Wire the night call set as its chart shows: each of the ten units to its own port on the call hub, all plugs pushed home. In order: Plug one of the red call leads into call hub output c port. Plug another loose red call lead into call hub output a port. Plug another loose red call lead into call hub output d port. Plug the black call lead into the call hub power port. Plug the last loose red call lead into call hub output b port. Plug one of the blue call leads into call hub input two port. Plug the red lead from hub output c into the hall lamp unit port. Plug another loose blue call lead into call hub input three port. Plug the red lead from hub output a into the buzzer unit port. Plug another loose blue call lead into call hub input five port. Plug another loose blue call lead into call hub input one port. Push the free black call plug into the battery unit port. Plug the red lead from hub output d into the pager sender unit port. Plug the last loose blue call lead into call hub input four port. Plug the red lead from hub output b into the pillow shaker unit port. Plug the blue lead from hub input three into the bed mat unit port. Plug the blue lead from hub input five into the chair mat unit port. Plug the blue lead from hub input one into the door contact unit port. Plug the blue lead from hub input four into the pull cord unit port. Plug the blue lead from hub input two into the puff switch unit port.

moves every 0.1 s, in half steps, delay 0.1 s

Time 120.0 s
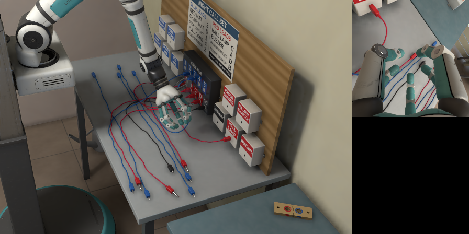C538 R516772587545570445412522457050t500467646i531490647m519527647r481527646l468490646e450633617

R509532431500536500500
R507534445501530502500
R505534461501522502500
R502520480500512500500
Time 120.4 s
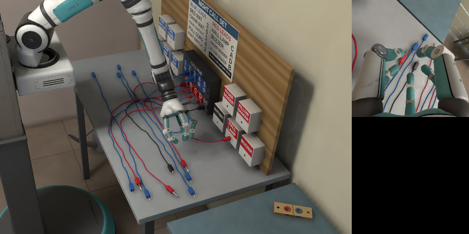C538 R517780575531571437405521478050t500467646i531490647m519527647r481527646l468490646e457642613

R499506494
hold
hold
hold
hold
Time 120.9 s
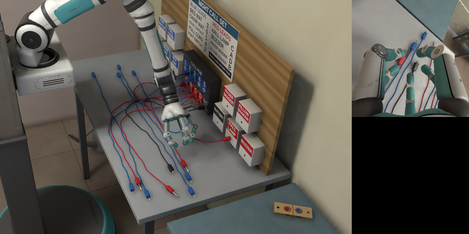C538 R517781574530571436405522480050t500467646i531490647m519527647r481527646l468490646e458643612

R500498500
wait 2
R498498501
hold
R499500498
R502514490500502500500
R507528482
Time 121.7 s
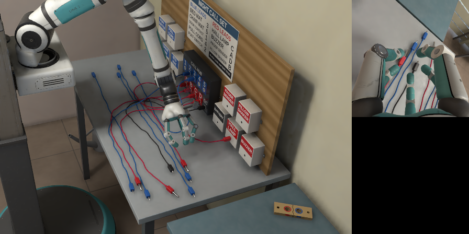C538 R518782574529571436404522480050t500467646i531490647m519527647r481527646l468490646e459644612

R510544474499504498500
R510550474499504498500
R504552483
R499544494500502500500
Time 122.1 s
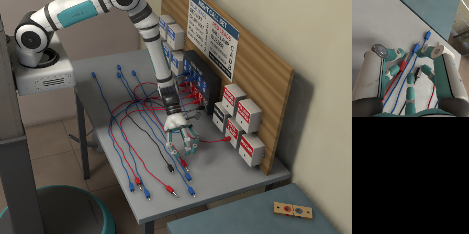C538 R520792569528570435404522482050t500467646i531490647m519527647r481527646l468490646e464654610

R498534501
R499522503t500501500i498501500m499498500l501500500
R498512501t500505500i495502500m497495500r502497500l505502500
R496506502t500508500i492503500m495493500r504494500l508503500
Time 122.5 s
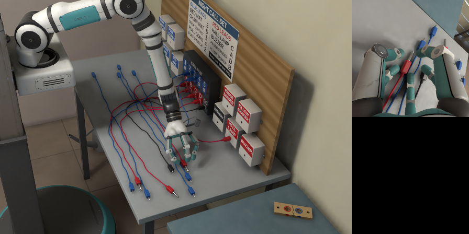C538 R520798569527570434404522483047t500468646i530490647m518525647r482526646l469490646e466658610

R496506502t500510500i490503500m493491500r505492501l510503500
R497504503t500511500i488504500m493490500r505491501l511504500
Rt500510500i494502500m496495500r505491501l510503500
Rt500505500i494502499m496495499r500497500l502501500
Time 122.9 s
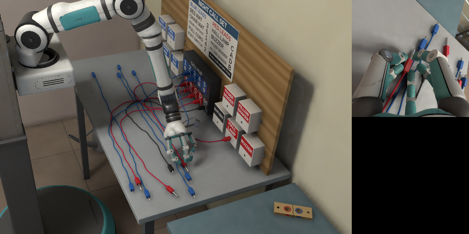C538 R520799570527571435404522483025t500480647i519494647m511516647r489519647l480493647e466659610

Rt500501500r500496499l503502499
Rt500506497i488504495m493490495r505489494l511505494
R497492499t500515491i477507486m486481486r513478485l524510485
R497482499t500518489i475508482m485479482r515475481l528511481
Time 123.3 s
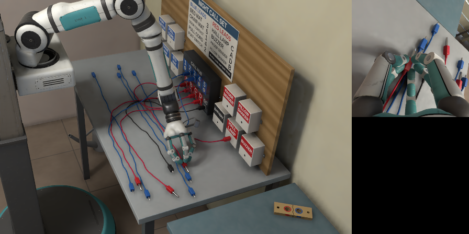C538 R520798570528570435404522483010t500487644i510496643m505508643r494515645l486491645e466659610

R498470501t500519486i473509477m484477477r516471475l530516474
R497462503t500521484i471510472m482474471r518469470l533519469
R496456506i471509473m482474472
R494456507i472509474
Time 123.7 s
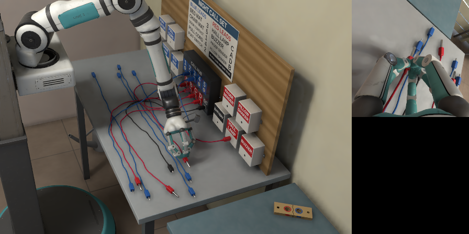C538 R519791571528570435404522483005t500491642i507498641m505507642r496513644l489489644e463652611

R497472503r516470471
R498490501
hold
hold
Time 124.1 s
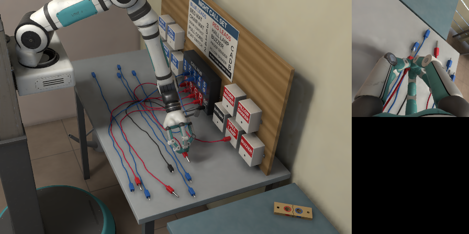C538 R519788571528570435404522483005t500491642i507498641m505507642r496513644l489489644e462650611

R499480503499492498500
R501464506499484498500
R507462501498474496500
R517472493498468496500
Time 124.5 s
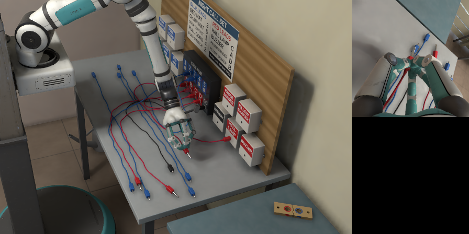C538 R520782572536569438407523472005t500491642i507498641m505507642r496513644l489489644e459644610

R525482487498464496500
R530490483498464496500
R531494480498464496500
R531496480500462496500
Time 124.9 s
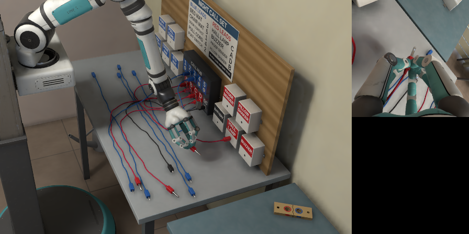C538 R527780569553568448418524448005t500491642i507498641m505507642r496513644l489489644e457642604

R531500480500462496500
R531500480498462496500
R533500479498462496500
R531502480500462496500
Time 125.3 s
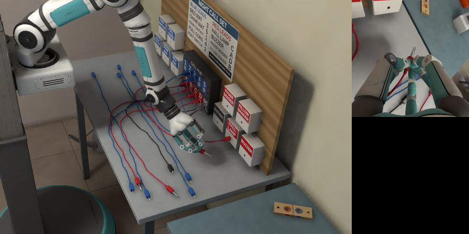C538 R535780565567566465436526428005t500491642i507498641m505507642r496513644l489489644e457643594

R531504480500462496500
R531502482498462496500
R532504484498462496500
R533506486498462496500
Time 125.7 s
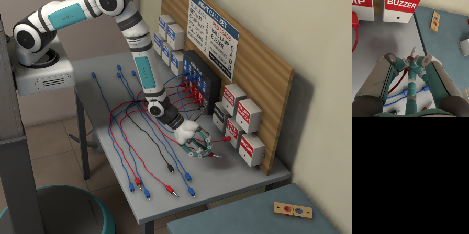C538 R542781562575564484459526413005t500491642i507498641m505507642r496513644l489489644e457647585

R533508490500462496500
R533512495500462496500
R532516497498460496500
R530516500498460496500
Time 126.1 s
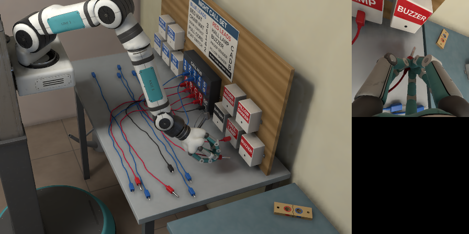C538 R550784561578562505485526405005t500491642i507498641m505507642r496513644l489489644e458655576

R530516504498462496500
R529516507498464496500
R529514511498468496500l531520470
R529512511498472496500
